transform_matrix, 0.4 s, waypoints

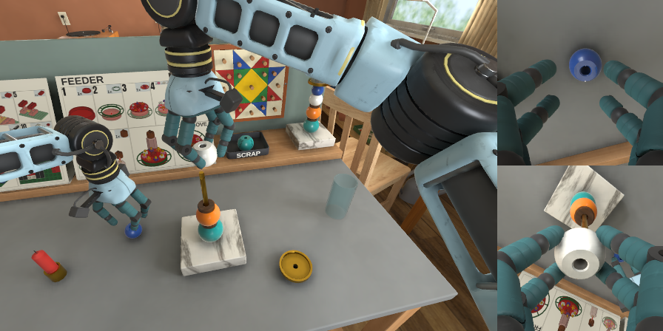R 479 -6 275, -1 -1 -100, -58 82 0, 25, tips 19 -20 130, 19 21 130, -19 20 130, -19 -20 130. L 545 190 71, 3 -2 -100, 43 90 -1, 39, tips 18 28 132, 19 -28 131, -19 -28 131, -19 27 131. Base. Head -11 38. Camera 140 -16 503, 77 -16 -62, -20 -98 0
right matrix: -0.816 -0.578 -0.008 0.479 -0.578 0.816 -0.009 -0.006 0.012 -0.003 -1.000 0.275; gripper: 0.025; thumb: 0.019 -0.020 0.130; index: 0.019 0.021 0.130; middle: -0.019 0.020 0.130; ring: -0.019 -0.020 0.130
left matrix: -0.902 0.432 0.027 0.545 0.431 0.902 -0.023 0.190 -0.034 -0.009 -0.999 0.071; gripper: 0.039; thumb: 0.018 0.028 0.132; index: 0.019 -0.028 0.131; middle: -0.019 -0.028 0.131; ring: -0.019 0.027 0.131
base: 0.000 0.000 0.000
head: -0.200 0.660

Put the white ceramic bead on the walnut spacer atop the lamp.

right matrix: -0.816 -0.578 0.001 0.481 -0.578 0.816 -0.003 0.005 0.001 -0.003 -1.000 0.275; gripper: 0.011; thumb: 0.018 -0.004 0.124; index: 0.019 -0.007 0.118; middle: -0.019 -0.006 0.118; ring: -0.019 0.005 0.119
left matrix: -0.909 0.416 0.000 0.550 0.416 0.909 -0.003 0.197 -0.001 -0.003 -1.000 0.066; index: 0.019 -0.028 0.132
